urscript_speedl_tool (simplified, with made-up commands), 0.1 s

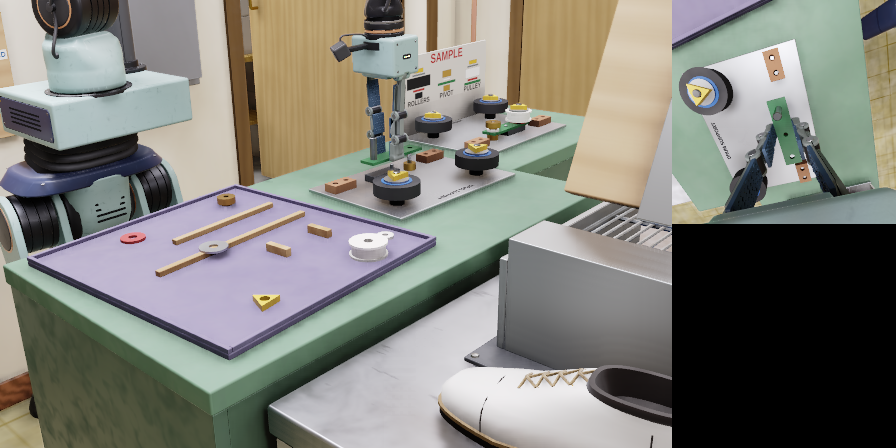R 73 356 1273, 1 100 0, -68 1 73, 29. Base. Camera 417, -1 36 93, 100 4 0

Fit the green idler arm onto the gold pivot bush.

speedl(in_tool([0.000, 0.000, 0.039, 0.00, 0.00, 0.00]), a=5)
rq_move(217)
set_base([0.000, 0.000, 0.00])
